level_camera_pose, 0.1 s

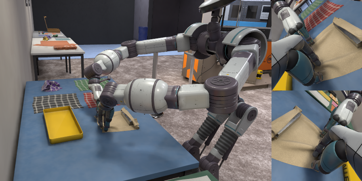R -182 561 1194, -4 99 -9, 36 -7 -93, 10, tips 21 41 153, 30 71 154, 6 71 154. L -135 560 1062, -9 100 4, 37 7 -93, 20, tips 21 -33 154, 30 -74 155, 6 -73 154. Base. Camera 1433, 1 33 94, 100 -4 0
R454640549496599491536493407010t500500500i500500500m500500500 L466640516491600504537507407020t500500500i500500500m500500500 B500500500

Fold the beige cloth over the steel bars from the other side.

R455641548496599491536493407001t500505500i500497501m500496501 L466641516491599505537508407009t500493499i500505500m500505500
